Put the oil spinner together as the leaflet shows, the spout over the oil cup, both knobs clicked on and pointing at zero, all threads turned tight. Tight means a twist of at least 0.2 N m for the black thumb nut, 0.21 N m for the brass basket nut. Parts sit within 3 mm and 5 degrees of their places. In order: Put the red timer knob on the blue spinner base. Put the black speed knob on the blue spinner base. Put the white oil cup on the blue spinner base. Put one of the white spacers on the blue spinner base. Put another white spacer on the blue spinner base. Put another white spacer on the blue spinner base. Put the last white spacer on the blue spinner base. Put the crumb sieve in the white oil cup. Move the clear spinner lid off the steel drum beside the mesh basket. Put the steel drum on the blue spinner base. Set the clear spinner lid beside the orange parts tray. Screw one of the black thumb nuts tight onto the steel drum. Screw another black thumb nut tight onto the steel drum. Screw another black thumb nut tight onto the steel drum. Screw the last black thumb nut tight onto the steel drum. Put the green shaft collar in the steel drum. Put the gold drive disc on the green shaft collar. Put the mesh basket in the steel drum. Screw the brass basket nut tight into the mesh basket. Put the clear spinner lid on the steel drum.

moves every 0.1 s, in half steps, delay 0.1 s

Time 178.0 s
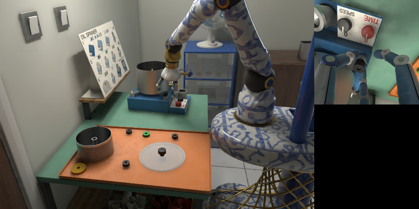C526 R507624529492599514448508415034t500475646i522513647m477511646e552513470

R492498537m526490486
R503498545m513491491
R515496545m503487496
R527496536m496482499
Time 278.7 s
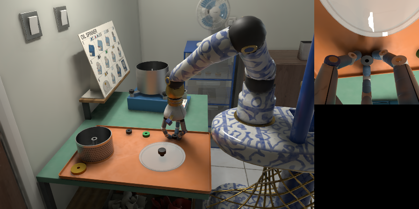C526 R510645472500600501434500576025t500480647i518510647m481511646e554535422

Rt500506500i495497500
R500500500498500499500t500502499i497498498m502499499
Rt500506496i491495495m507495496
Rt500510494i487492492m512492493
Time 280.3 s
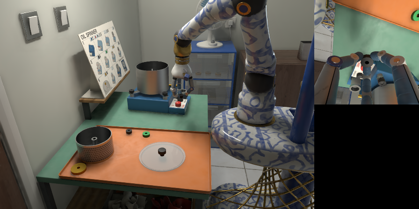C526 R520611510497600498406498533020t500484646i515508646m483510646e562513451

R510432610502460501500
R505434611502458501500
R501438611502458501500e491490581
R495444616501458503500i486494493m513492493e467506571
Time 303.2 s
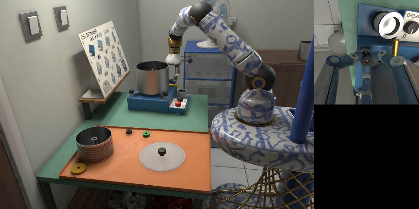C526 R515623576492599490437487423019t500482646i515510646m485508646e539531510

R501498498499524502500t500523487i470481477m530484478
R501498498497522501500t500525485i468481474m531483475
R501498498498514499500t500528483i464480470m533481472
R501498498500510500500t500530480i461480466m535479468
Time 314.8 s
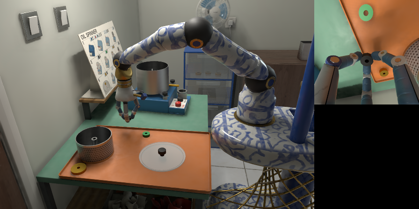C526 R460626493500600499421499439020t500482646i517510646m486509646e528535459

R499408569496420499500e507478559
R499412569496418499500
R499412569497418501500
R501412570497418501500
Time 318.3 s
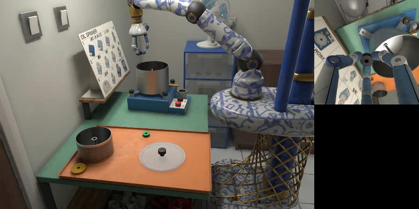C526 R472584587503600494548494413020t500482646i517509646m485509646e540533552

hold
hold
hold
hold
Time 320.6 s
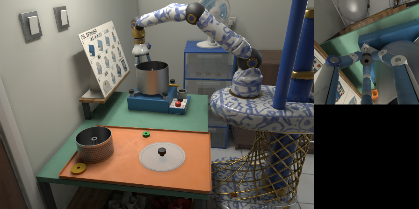C526 R473611590503600495548494412020t500482646i517509646m485509646e539535551

hold
R499508497
R497518495e492508491
R496524492
R496524492
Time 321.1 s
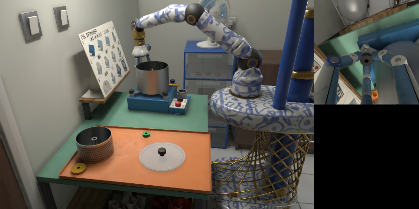C526 R472614589503600495548494412020t500482646i517509646m485509646e537536550

R499522496
R501522498
R498522499
R500520500
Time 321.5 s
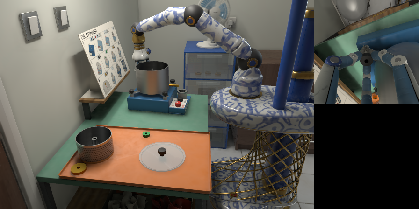C526 R472619588503600495548494412020t500482646i517509646m485509646e536537549

R500512500t500512494i489492494m510491494
R500504500
hold
hold
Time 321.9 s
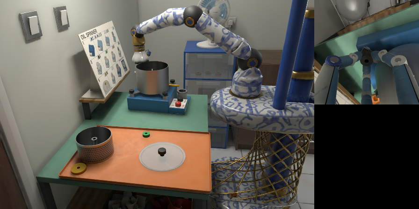C526 R472621588503600495548494412020t500482646i517509646m485509646e536538550

R500506500
R500510500
hold
hold
hold
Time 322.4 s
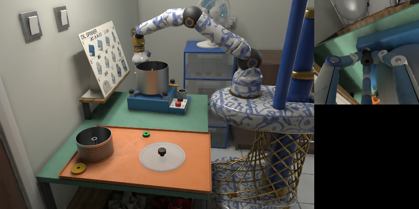C526 R472622588504600494548493412020t500482646i517510646m485509646e536538550

Rt500506497i494495497m505495497
R500500500499500502500t500501500i499500500m501500500
R500498500494500498500t500499500i501500500m499500500
R499498497489500495500t500498500i501501500m499501500
R484502484489500495500t500498500i502501500m498501500
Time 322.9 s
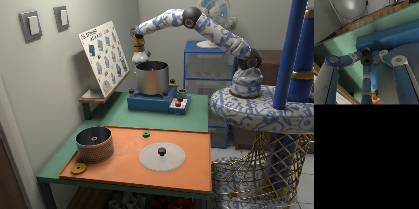C526 R472622588506599490547488413024t500480646i518511647m484510647e535540552

R469504471493498496500t500498500i502501500m497501500
R463504472t500497499i502501499m497502500
R464502487t500498499i499500498
R471500506t500499500m498501500
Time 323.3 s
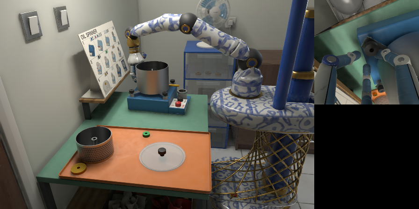C526 R465622583508599487548485413031t500477646i522512646m481512647e531547554

R474500521t500499501m497501500
R483500534i499498500
R496502545
R513502546i502494501
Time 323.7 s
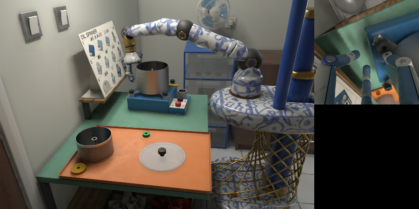C526 R461622588508599487547485413032t500476646i513519644m478512647e528555560

R523504541i508494503
R531504520i513497505
R534504498500500500500i515499505
R529500475i508500502e513456464
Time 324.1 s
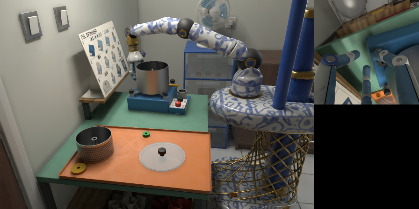C526 R467623593508599486547484413033t500475646i522510647m478513647e531549560

R518498464i503501500
R503498457
R490498459i498501499
R476500469i495501499
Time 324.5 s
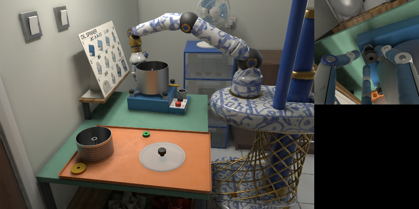C526 R468622586508599487547485413039t500475646i531510648m478513647e532545554

R469500484i492500498
R467500504i490499498
R472500523i490499498
R484502537i493499498
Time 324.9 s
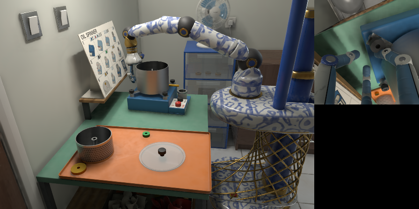C526 R462622585508599487547484413035t500475647i521515647m478513647e529552556

R496500545
R512502543i499497500
R522504536i505498502
R530504518i509499504
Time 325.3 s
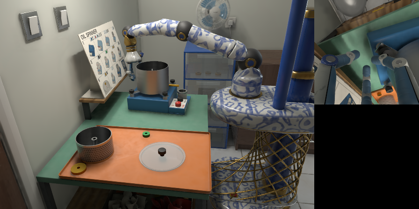C526 R463622593508599487547484413027t500475647i509513642m478513647e529554562

R534504498i513500505
R529502475i514501505
R518500462i513504504
R504500455i509506503e505478464
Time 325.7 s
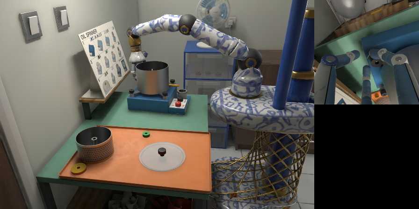C526 R469623590508599487547485413034t500475646i525504646m478513647e532546557

R491500455i505507502e497494470
R479500466i498505500
R471500485i494502499
R469500505i492501498
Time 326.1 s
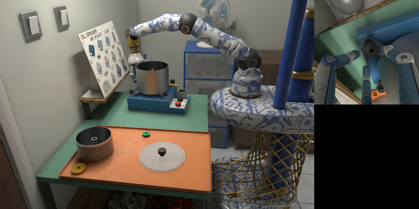C526 R465623583508599487547485413040t500475647i531514648m478513647e530547554

R473500521i490501498
R485500535i491498497
R496502545i494496498
R512502543i498493498
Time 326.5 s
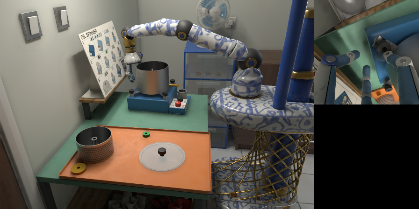C526 R461622589508599487547484413033t500475647i515519645m478513647e528555560

R524502537i503493500
R530502518i508495502
R532502497i509499504
R526500477i506500503
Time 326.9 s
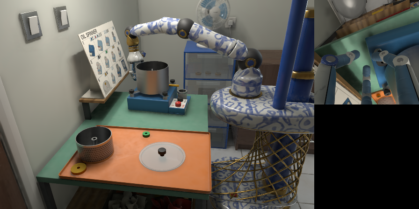C526 R467623593508599486547484413031t500475647i519510645m478513647e531550560

R518498462i504502502
R504500455i503505502
R489500455i499509502
R477502468i494508500
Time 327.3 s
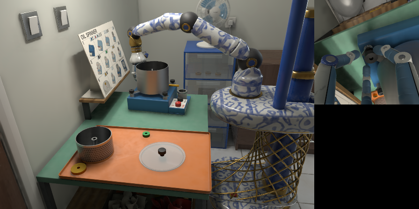C526 R468623586508599487547485413039t500475647i530511648m478513647e532545554

R469500484i492502499
R469500505i495500499
R474500521i498499499
R485502535i499498499
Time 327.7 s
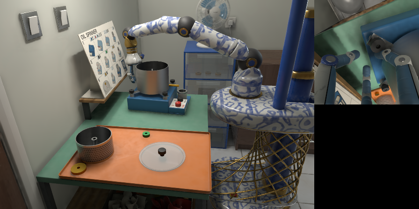C526 R462623585508599487547484413035t500475647i521517647m478513647e529552557

R497502543i500496499
R511502545i504492500
R524502539i509491502
R531504520i514494504e512468489
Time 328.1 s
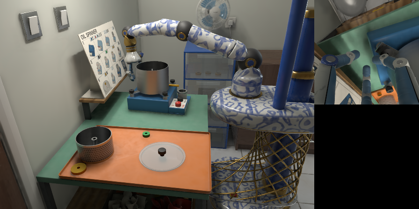C526 R463622593508599487547484413028t500475647i513510643m478513647e529554562

R532504497i513499504e515456473
R527500475t500499500i504502501e515456467
R519498466i499503500e513464466
R510498476i498503500
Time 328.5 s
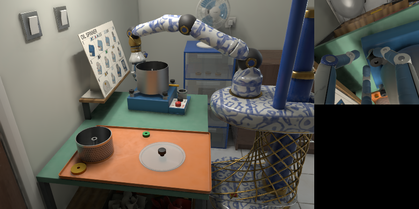C526 R469623590508599487547485413036t500475647i526509647m478513647e532546556

Ri496503500
hold
Ri494503499
R498498493i493503499
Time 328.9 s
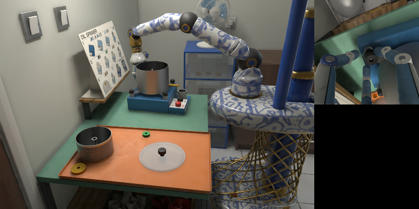C526 R469623589508599487547485413037t500475647i527510647m478513647e532545555

R491500481i492503499
R485500468i492504499
R475500471i490503498
R469500486
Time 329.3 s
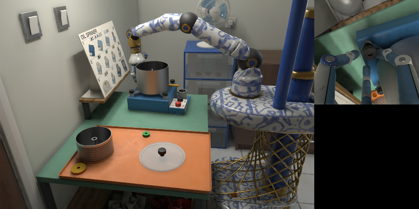C526 R467623584508599487548485413034t500475647i520515647m478513647e531546553

R469500505i501498500
R473500521i504497501
R485500535
R497502543i503498500
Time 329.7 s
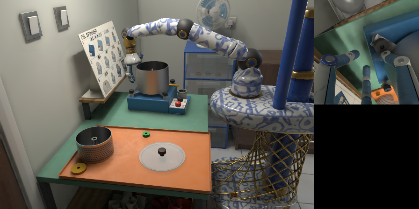C526 R461623587508599487547484413034t500475647i517518646m478513647e528554558

R513502546i506494501
R525504539i511494502
R532504518i516497504
R533502496i515501504
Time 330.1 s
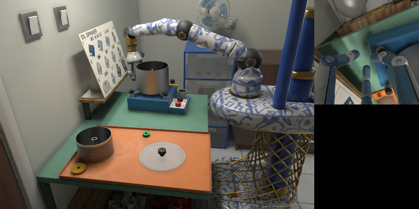C526 R465623594508599486547484413033t500474647i521511646m478513647e530552561

R526498477i504502501
R518498464i498502500
R502500459
R490500459i495502499
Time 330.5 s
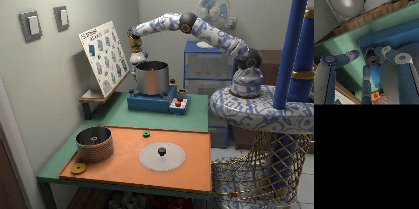C526 R469623588508599487547485413038t500475647i528511648m478513647e532545555

R476500469i492501499
R469500484i490500498
R471500506i495500499
R474500521i499500500
